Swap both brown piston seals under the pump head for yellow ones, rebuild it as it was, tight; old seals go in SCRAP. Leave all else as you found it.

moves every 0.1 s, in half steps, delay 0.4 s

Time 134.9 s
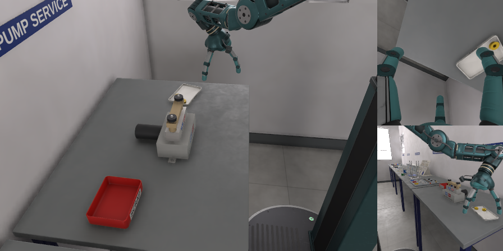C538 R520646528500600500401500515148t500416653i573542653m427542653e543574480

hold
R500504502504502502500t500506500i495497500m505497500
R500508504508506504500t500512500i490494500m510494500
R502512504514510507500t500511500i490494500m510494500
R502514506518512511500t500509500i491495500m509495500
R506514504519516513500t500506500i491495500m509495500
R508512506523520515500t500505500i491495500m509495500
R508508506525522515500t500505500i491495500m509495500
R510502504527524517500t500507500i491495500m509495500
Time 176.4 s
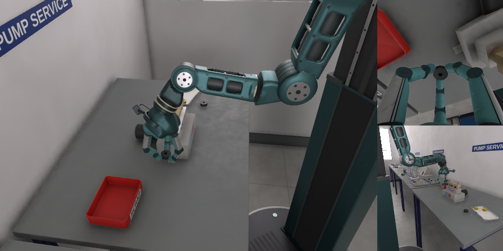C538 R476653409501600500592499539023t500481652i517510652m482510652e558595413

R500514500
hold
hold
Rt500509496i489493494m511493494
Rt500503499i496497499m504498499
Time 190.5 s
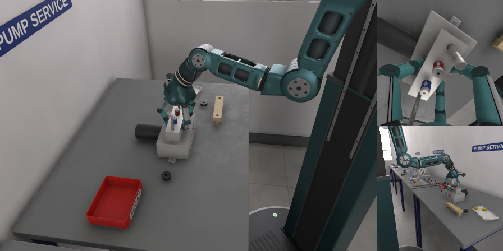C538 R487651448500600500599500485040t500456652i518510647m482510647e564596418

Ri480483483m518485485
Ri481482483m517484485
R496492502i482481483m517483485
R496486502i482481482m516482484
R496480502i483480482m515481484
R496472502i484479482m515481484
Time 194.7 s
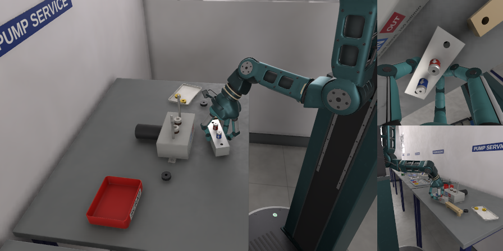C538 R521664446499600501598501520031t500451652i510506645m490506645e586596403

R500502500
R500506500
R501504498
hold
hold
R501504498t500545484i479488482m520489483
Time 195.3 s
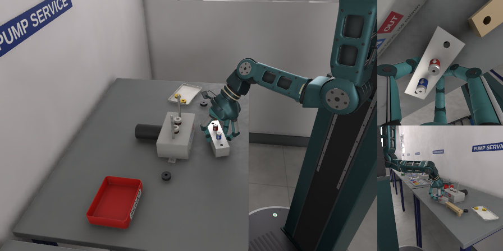C538 R521665446500600500598500520031t500451652i510506645m490506645e585597404

Rt500516497i492495495m507496495
R503502500t500499500i500500501m500500501
R503500500498500499500t500499500i501501501m499501501
R501492498t500499500i502501500m498501500
R501480498t500499500i503502500m497502500
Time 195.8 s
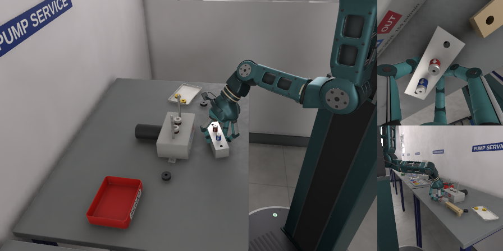C538 R521666446500600500598500520031t500451652i510506645m490506644e585597404

R501466498t500496500i509505502m491505502
R503462500t500495500i520512505m480511506
R506470499t500497500i522513505m478513506
R511484499t500501500i517510504m483510504
R518494496t500504500m490506502
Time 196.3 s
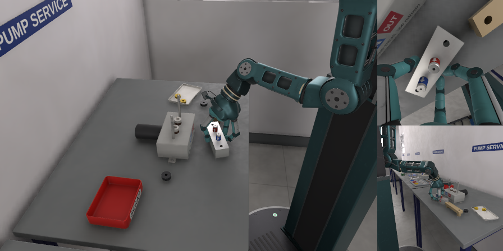C538 R521664446500600500598500520037t500447652i512507646m488507645e585597404

R521498496t500505500i505503501
R514498498t500505500
Rt500504500
Rt500504500
Rt500504500
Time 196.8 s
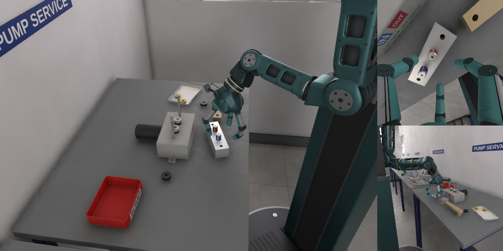C538 R523658446500600500598500520075t500445652i536521652m464521652e587596402

Rt500504500m499501500
Rt500497502i505503502m494503502
Rt500483503i516509503m483510503
Rt500474502i527516502m473516502
Rt500471498i528516498m472516498
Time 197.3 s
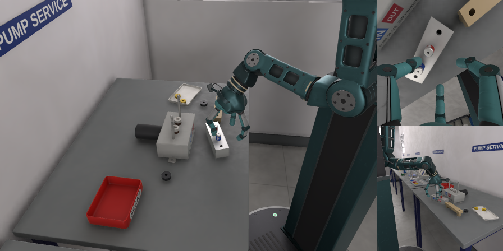C538 R525658445500600500598500520074t500452652i538522652m462522652e587596401

Rt500479497i519511497m481511497
Rt500488497
Rt500495499
Rt500499500
hold
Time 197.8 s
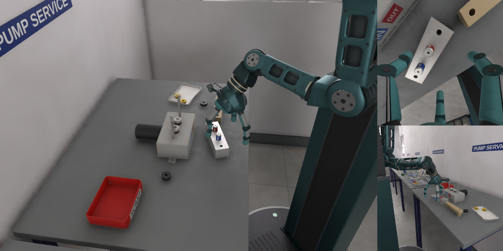C538 R525658445500600500598500520130t500427655i564537655m436537655e587596401

R497498500t500508501i498499500m503498500
R489494501t500513500i493496500m508496500
R479488504500502500500i490494500m509495500
R472484506500506500500t500508499i491495499m509495499
R468480506500508500500t500505499i491495499m509495499
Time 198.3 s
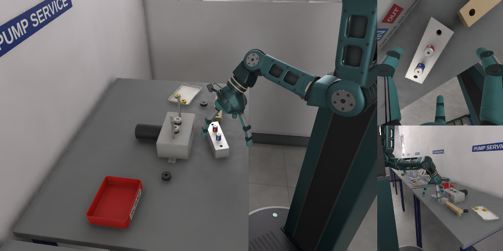C538 R525658445500600500598500520148t500416652i572542653m427542653e587596401

R467480507500508500500t500504500i490494500m509495500
R467480507500506500500t500505500i489494500m510494500
R467480507500508500500t500506500i489494500m510494500
R468482506499508502500t500508500i490494500m510494500
R468482506499510502500t500508500i489494500m510494500
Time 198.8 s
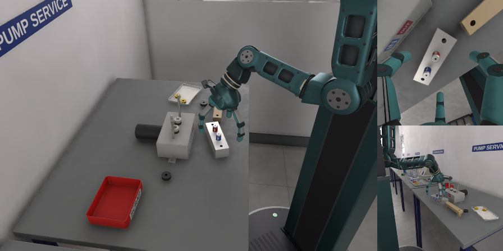C538 R520654447500600500599500516121t500431652i560534652m440534653e585597404

R468482506500510500500t500508500i490494497m510494499
R467482507502510501500t500508500i490494492m510494494
R467484507500510500500t500508500i490494487m510494489
R465486506500510500500t500510499i489494488m511494486
R464486508500510500500t500512494i490494492m510494490
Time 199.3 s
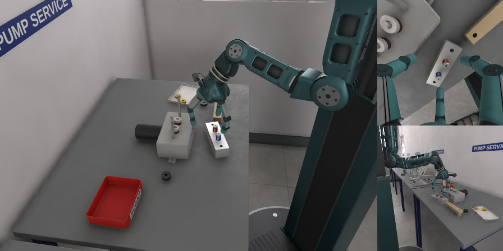C538 R511650448499600499600501509091t500441652i544525652m455526653e580597410

R464488508500510500500t500512490i491495497m509495495
R464488508500508500500t500511487i494497499m507496498
R464492508500508500500t500512490
R464494508500510500500t500509494
R464498508502508501500t500507498
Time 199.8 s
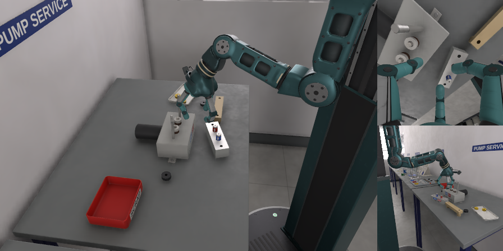C538 R502645450500600500600500499054t500456650i526515638m473516638e574597414

R464502508502508501500t500505500
R465508506500508500500t500501500i490494494m510494494
R467512507500506500500t500502500i499500500m501500500
R472516506500504500500
R479516504500504500500
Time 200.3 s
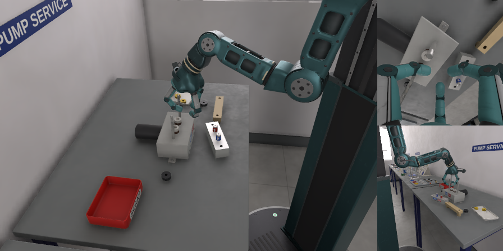C538 R492643452500600500600500491033t500473636i521512637m479512636e566597418

R489510501
hold
R500500500
hold
R500504500
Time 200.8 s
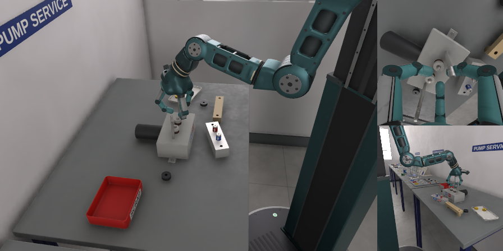C538 R484647454500600500599500486029t500477637i519511636m481511636e560595421

R500516500
R500528500
R500530500
R500526500
R500514500
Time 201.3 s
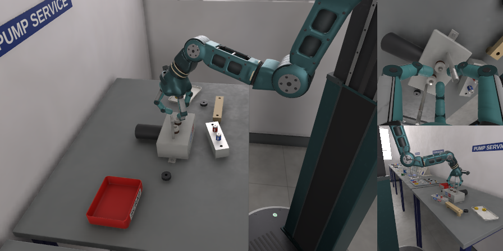C538 R483647454500600500599500485029t500477637i520511637m480511636e559595421

hold
hold
Rt500503500i497498500m503498500
Rt500504500i496497500m504498500
Rt500504500i495497500m504498500
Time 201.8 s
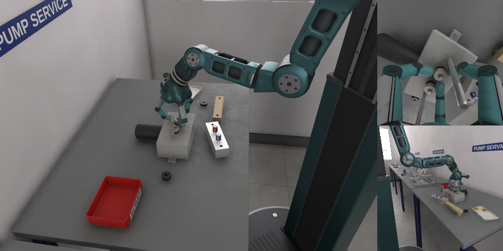C538 R483654454500600500599500485029t500477637i520511637m480511636e559595421

Rt500504500i495497500m504498500
Rt500504500m504498500
Rt500500499i499499499m501499499
Rt500501498i496498497m503498497
Ri495497496m504498497
R500502500
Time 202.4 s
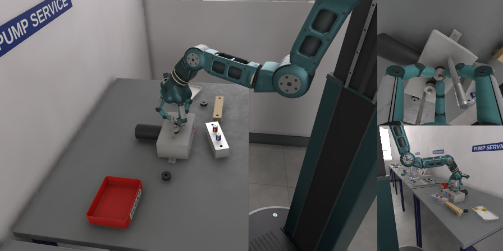C538 R483654454500600500599500485019t500482637i515509637m484509637e559595421

Rt500502499
Rm505497497
Rt500503498i494497496
R500500500i493496495m506496496
R500488500
R500476500t500503499i494497496m505497497
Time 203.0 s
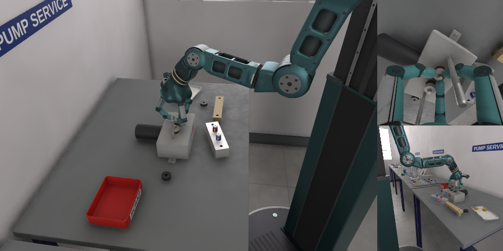C538 R483654454500600500599500485018t500482635i514508636m485509636e560595421

R501466498
R508464499
R527466498
R548468499
R573470503
R587476511t500503498m506496496
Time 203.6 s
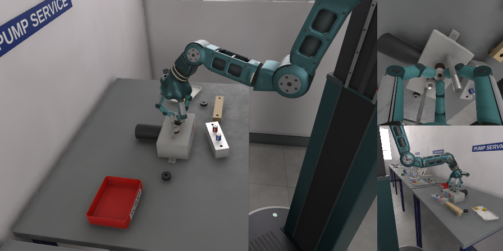C538 R483649454500600500599500485018t500482636i514508636m485509636e560595421

R580490521i494496496
R563508533
R535530547i495497496m505497496
R509550560t500502499i496497497m504497497
R485566569
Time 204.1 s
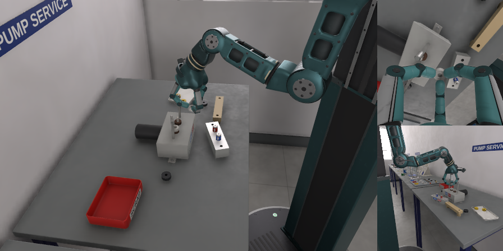C538 R498641455499600500599501485018t500482636i514508636m485509636e570597417

R471572571
R466572567t500503498i495497496m505497496
R469568560i494496496m506496496
R481558544
R493546525
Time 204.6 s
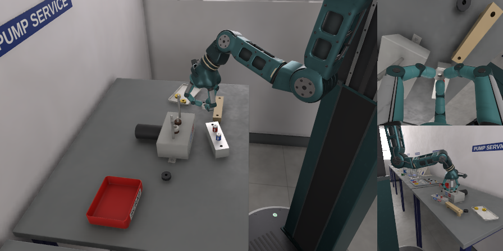C538 R505650468500600500599500485018t500482636i514508636m485509636e570597419

R497534510m506496496
R500526503i495497496m505497496
R500514500t500502498i496497497m504497497
hold
Rt500502499
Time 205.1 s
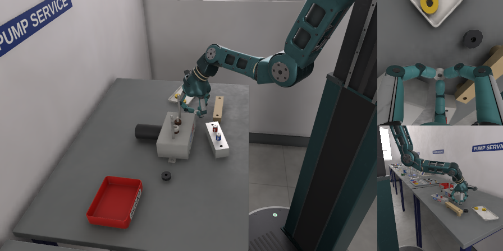C538 R499667482500600500599500485018t500482636i514508636m485509636e560594431

hold
Rt500501499i497498498m503498498
Rt500501500i499499500m501499500
Rt500499500i501500500m499500500
Rt500498500i501501500m499501500
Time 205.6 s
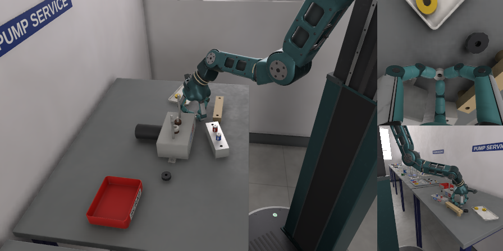C538 R499671482500600500599500485018t500482636i514508636m485509636e559593432

Rt500497500i502501500m498501500
Rt500496500i505503500m496502500
Ri505503500
Rm497502500
hold
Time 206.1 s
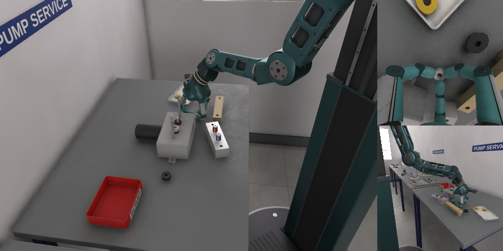C538 R499671482500600500599500485019t500481636i515508636m485509636e559593432

Rt500499501
R500496500
R500484500
R501468496
R509454479
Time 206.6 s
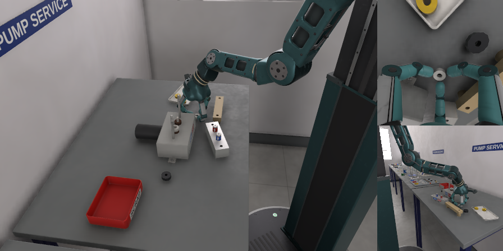C538 R499671482500600500599500485030t500477636i520512636m480511636e559593432

R516444459
R530442438
R538442421
R534448410
R518456408
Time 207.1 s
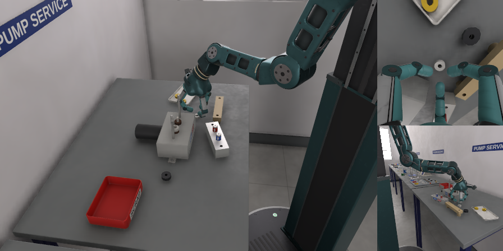C538 R501663479500600500599500485030t500476637i520512636m480512636e561594429

R490468414
R462480425
R432490438
R411498452
R409506468
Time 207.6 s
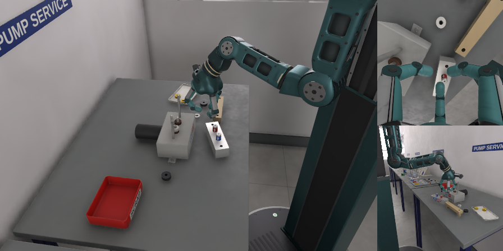C538 R507649457500600501599501485030t500476637i520512636m480512636e575597414

R420512479
R445516490
R468518496
R488522499
R498524499
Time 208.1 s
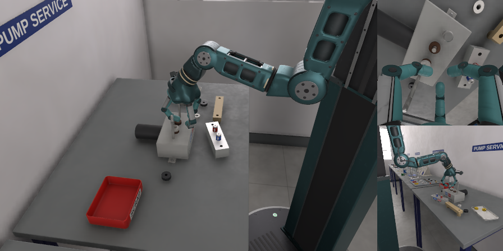C538 R488648444500600500599500485030t500476637i520512636m480512636e568597416

R503516500
hold
hold
Rt500501500
Rt500506500i496498500m504498501
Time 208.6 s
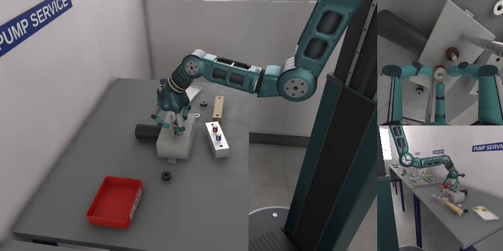C538 R482654443500600500599500485030t500476637i520512636m480512636e561596418

hold
Rt500505500i496498500m504498500
Rt500504500i496498500m505497500
Rt500499500i496498500
Rt500500498i498499498m502499498
Rt500502497i497498497m504498496
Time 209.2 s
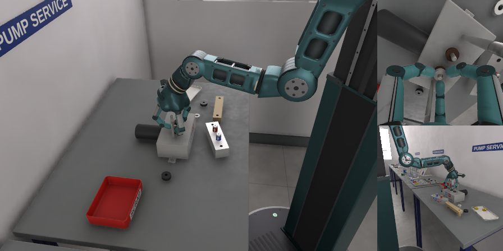C538 R482654443500600500599500485022t500481637i517510636m483510637e561596418

hold
Rt500503499i496498498m504498498
Rt500504499i495497498m505497498
Ri494497497m505497497
Rt500505498i494496496m506497496
R500496500m506496496
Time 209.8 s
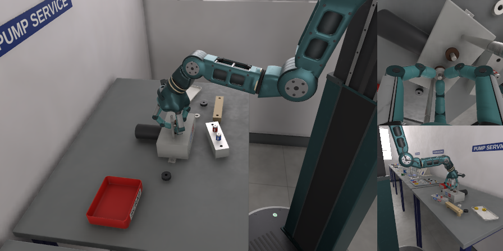C538 R482654443500600500599500485018t500482636i515509636m485508636e561596418

R500486500
R500472500t500504498m505497497
R500462500
R511456499500498500500t500504497
R526454495500494500500i496498497m504498497
R543452487500492500500
R557450478500488500500i495497497m505497497
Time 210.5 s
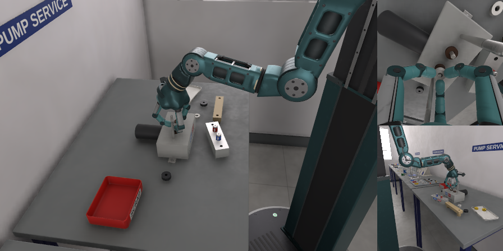C538 R482651443500600500599500485018t500482636i515509636m485508636e561596418

R563462470500486500500i494497496m506497496
R558484464500486500500t500504497i493496496m507496496
R545514459498486499500
R533542454498484499500t500504498i494497497m506497497
R520566455498482499500t500503498i495498497m505498497
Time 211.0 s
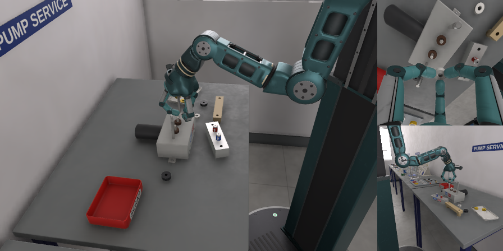C538 R490638441499600500600501491018t500483636i515509636m485509636e568597416

R511584456500480500500
R506592459500480500500
R502592464500482500500i495497496m505497496
R501582473500488500500t500504498i494497496m506497496
R502566484500492500500i493497495m507497495
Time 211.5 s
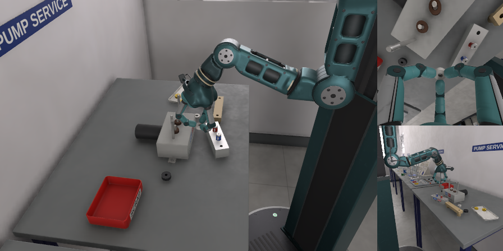C538 R501644430499600500600501506018t500483636i515509636m485509637e581597411

R503548492
R501532496i494497496m506497496
R500518500t500503498i495498497m505498497
Ri495498497m505498497
Ri495498497m505498497
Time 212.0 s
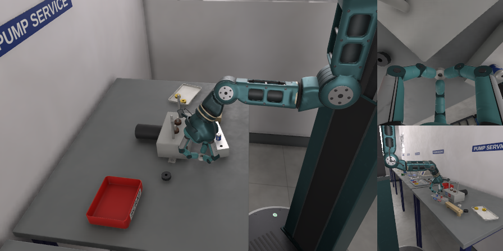C538 R502666421500600500598500520018t500483636i515509636m485509637e583597411

Ri495498497m505498497
Ri495498497m505498497
Rt500501499i498499499m502499499
Rt500499500i500500501m500500501
Ri501501500m499501500
Rt500498500i502501500m498501500
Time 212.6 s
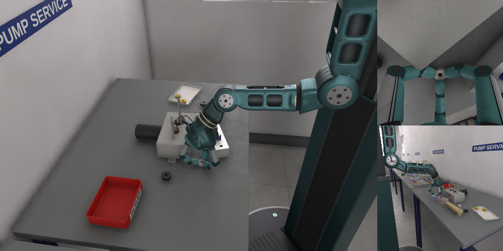C538 R502671421500600500598500520018t500483636i515509636m485509636e582597411

Rt500497500i503502500m497502500
R498500499t500495500i504502500m495503500
Rm496502500
Ri502501500
hold
hold
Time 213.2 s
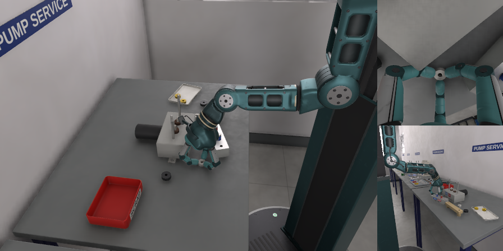C538 R502671421500600500598500520022t500480636i517510636m484509637e582597411

R500492500
R500480500
R506468502500502500500i501500500
R515460509500504500500
R523448520500506500500
R524432528500510500500
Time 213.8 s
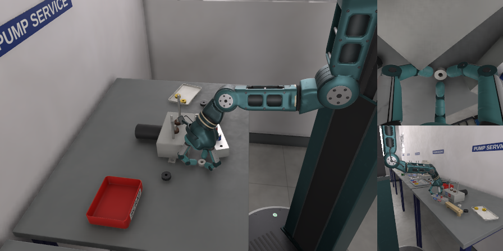C538 R502670421500600500598500520030t500477636i519511636m480512637e583597411

R516420538500516500500
R501416544500518500500
R482424547500518500500
R465442546501518498500
R449466544500518497500
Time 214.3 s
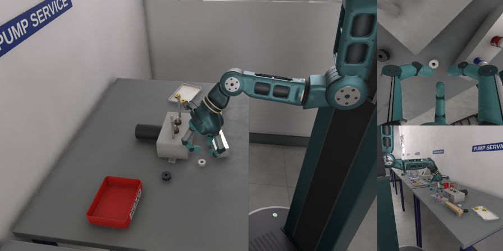C538 R506657425499600500599501515030t500476636i520512636m480512637e588597410

R434490540500516497500
R426516534500516500500
R424538527502516501500
R435548518502512501500
R451546511502508501500
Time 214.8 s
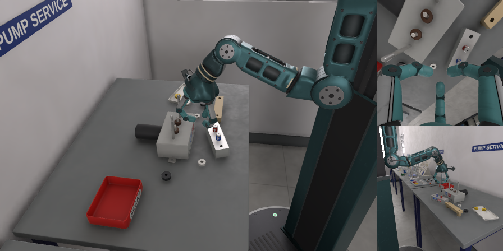C538 R501640436499600500600501498030t500476636i520512636m480512637e578597412

R472542504
R489538501
R500532500
R503528500500502500500
R501518498
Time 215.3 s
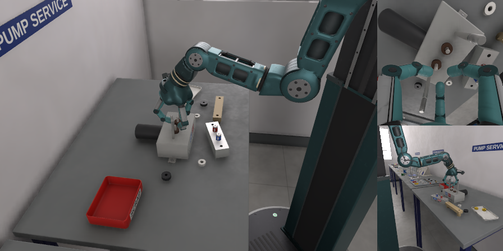C538 R483649443500600500599500486030t500476636i520512636m480512637e562596418

hold
R500502500
hold
hold
R500500500
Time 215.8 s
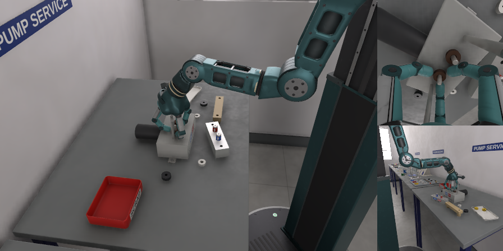C538 R482657443500600500599500485030t500476636i520512636m480512637e561596418

Rt500503500i497498500m503498500
Rt500505500i496498500m504498500
Ri496498500m504498500
Rt500504500i496498500m504498500
Rt500499500i496498500m504498500
Rt500504497i492496495m507496495
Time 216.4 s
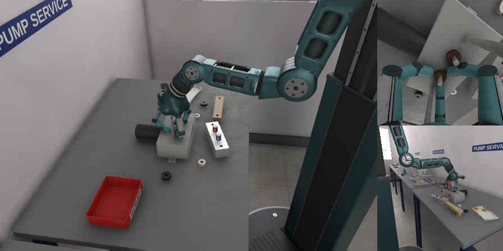C538 R482657443500600500599500485027t500478636i519511636m481511636e561596418

Rt500515489i480489483m520489483
Rt500523481i472484469m528484469
Rt500523480i471483466m529483466
hold
hold
Rt500523481i471483467m529483467
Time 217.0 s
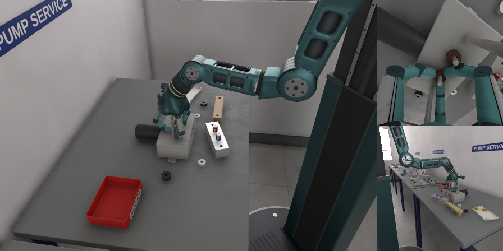C538 R482657443500600500599500485018t500482635i515509636m485509636e561596418

R500498500t500522482i471483468m529483468
R500492500
R500486500t500521482i472484469m528484469
R500482500t500520483i473484470m527484470
R499476502t500519484i474485472m526485472
R500470500t500518486i475485474m525485474
R500462500i475486475m525486475
R500462500i476486475
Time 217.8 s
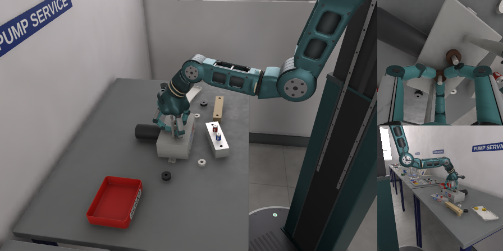C538 R482657443501600500599499485018t500483635i515509636m485509636e561596418

R500468500t500517487i476486476m524486476
R503482500
hold
R500508500t500518487i475486475m524486475
hold
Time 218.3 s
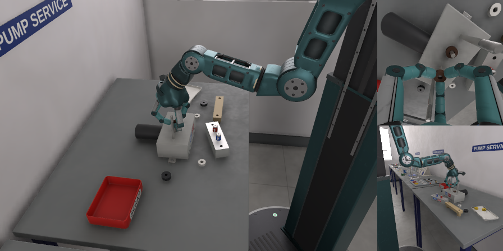C538 R481649443499600500599501485018t500483635i515509636m485509636e561596418

hold
R504486498500498500500t500517488i476486476m524486477
R507470498500496500500t500514491i480488481m520488481
R510450493500492500500t500512492i482489483m518489484
R511432486500488500500t500510493i484490485m516490485
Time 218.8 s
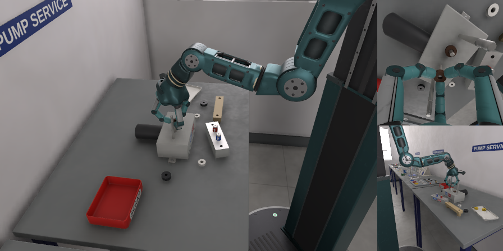C538 R481648443500600500599500485018t500483635i515509636m485509636e561596418

R510416475500482500500t500509494i485491487m515491487
R505410464500478500500t500508495i486491488m514491488
R497416448498476499500i487492489m513492489
R488428433498474499500t500507496
R474450419498472499500i487492489
